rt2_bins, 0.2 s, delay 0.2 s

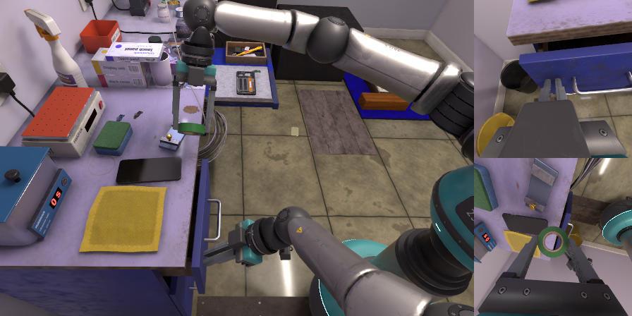R 534 -332 241, 19 39 -90, -98 11 -15, 61. L 529 -89 58, 70 -11 -71, -17 -98 -2, 9. Camera 530 126 663, -15 -63 -77, -98 18 4

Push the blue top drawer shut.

0 137 110 126 157 110 94 89 141 126 128 127 120 128 225
